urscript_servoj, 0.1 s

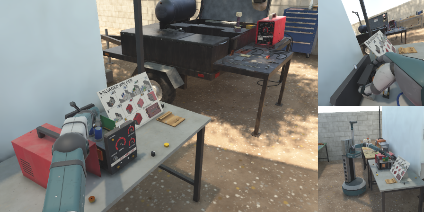R joints 0 67 44 5 69, 942 29 198, 63 56 -54, 66 -75 0, 65, tips 17 7 124, 21 87 125, 4 87 126. Torso joints 568. Base. Camera -221 -152 816, 88 -16 -46, -19 -98 -2
servoj([0.0087, 1.1652, 0.7720, 0.0836, 1.2040])
rq_move(84)
set_thumb([0.017, 0.007, 0.124])
set_index([0.021, 0.087, 0.125])
set_middle([0.004, 0.087, 0.126])
set_torso([0.568])
set_base([0.000, 0.000, 0.0000])

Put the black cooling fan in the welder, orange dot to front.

servoj([0.0098, 1.1654, 0.7743, 0.0810, 1.2012])
rq_move(73)
set_thumb([0.017, 0.004, 0.124])
set_index([0.021, 0.089, 0.125])
set_middle([0.004, 0.090, 0.126])
set_base([0.000, 0.000, 0.0001])
